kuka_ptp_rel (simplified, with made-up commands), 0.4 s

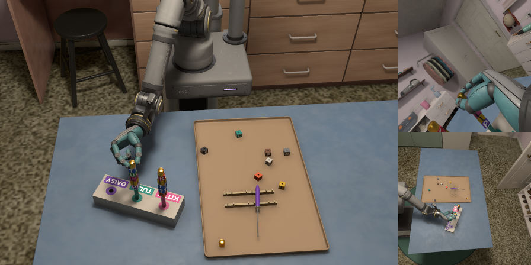R joints 15 34 -8 111 -5 -53 96, 625 -186 1017, 95 32 -4, 32 -95 1, 3, tips 12 28 103, 13 51 105, 5 36 58. Torso joints 515. Base. Camera 1356 -87 1852, -70 6 -71, 8 100 0

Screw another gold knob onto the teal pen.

PTP_REL {A1 -12.09, A2 9.48, A3 3.42, A4 -17.80, A5 56.03, A6 -14.65, A7 -34.42}
GRIP(0.0)
SET_index({index_x -0.5, index_y -1.0, index_z -0.8})
SET_middle({middle_x 0.1, middle_y 0.1, middle_z -2.9})
